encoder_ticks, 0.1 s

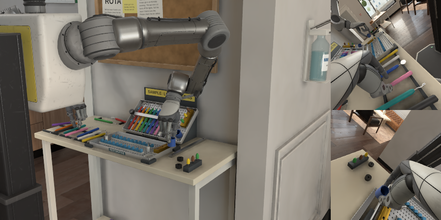R joints 87 43 -119 86 -55 75 30, 478 -196 71, 1 -1 -100, -98 -19 -1, 14, tips 15 29 134, 16 71 135, 7 48 68, -11 46 60. L joints 85 76 -144 110 12 25 31, 438 320 46, 0 -7 -100, 0 100 -7, 7, tips 16 -33 134, 17 -67 136, 7 -47 80, -11 -43 71. Torso joints 822. Camera -645 -1021 545, 77 59 -25, 60 -80 -1
3037,2541,691,3028,1420,2901,2392,14,15,29,134,16,71,135,7,48,68,-11,46,60,3011,2913,409,3305,2180,2330,2401,7,16,-33,134,17,-67,136,7,-47,80,-11,-43,71,822

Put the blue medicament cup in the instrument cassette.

3001,2598,710,3130,1482,2765,2604,0,15,40,131,18,61,133,7,48,68,-11,46,60,3011,2913,409,3305,2180,2329,2400,7,16,-34,134,16,-67,136,7,-47,80,-11,-43,70,822
